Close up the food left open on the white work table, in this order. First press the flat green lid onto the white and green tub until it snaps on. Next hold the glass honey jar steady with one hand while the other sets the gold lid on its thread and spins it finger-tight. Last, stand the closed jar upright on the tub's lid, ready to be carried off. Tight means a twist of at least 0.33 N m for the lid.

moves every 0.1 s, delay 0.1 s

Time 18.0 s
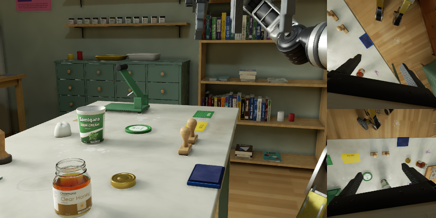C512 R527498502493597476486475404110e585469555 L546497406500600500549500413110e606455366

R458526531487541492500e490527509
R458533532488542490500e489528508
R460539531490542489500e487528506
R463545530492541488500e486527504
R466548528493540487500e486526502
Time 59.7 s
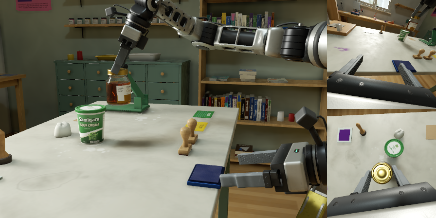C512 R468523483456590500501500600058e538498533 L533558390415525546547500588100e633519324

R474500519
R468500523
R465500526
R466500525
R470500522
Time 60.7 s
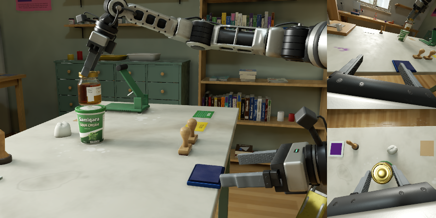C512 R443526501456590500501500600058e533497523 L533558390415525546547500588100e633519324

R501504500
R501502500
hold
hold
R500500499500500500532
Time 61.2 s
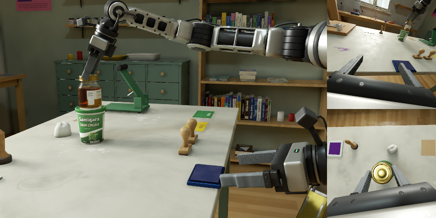C512 R443529501456590500501500600058e533499524 L533558390415525546547500588100e633519324

hold
hold
hold
R500498501
R500492501
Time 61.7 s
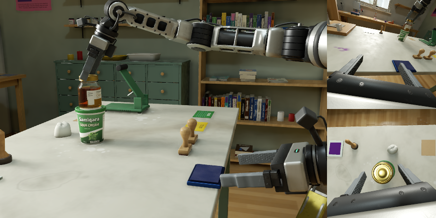C512 R443529501456590500501500600090e533499524 L533558390415525546547500588100e633519324

R500485500
R501478499
R505478500
R512484499
R520489499
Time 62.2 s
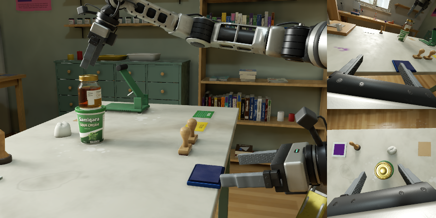C512 R445519500456590500501500600090e533495523 L533558390415525546547500588100e633519324

R528491499
R531492498
R530493498
R524495498
R516496499
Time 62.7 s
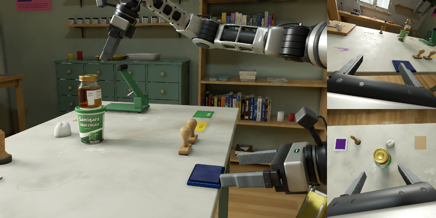C512 R460514500455590501501500600090e539496534 L533558390415525546547500588100e633519324

R508498499
hold
hold
R500500500
hold
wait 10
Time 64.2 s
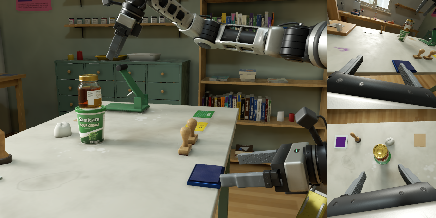C512 R463514499456590500501500600090e541497536 L533558390415525546547500588100e633519324

hold
hold
hold
hold
hold
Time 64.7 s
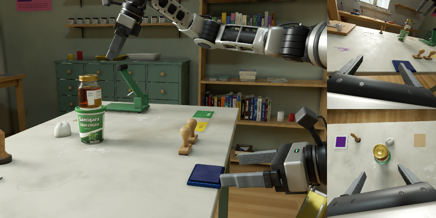C512 R463514499456590500501500600090e541497536 L533558390415525546547500588100e633519324

done
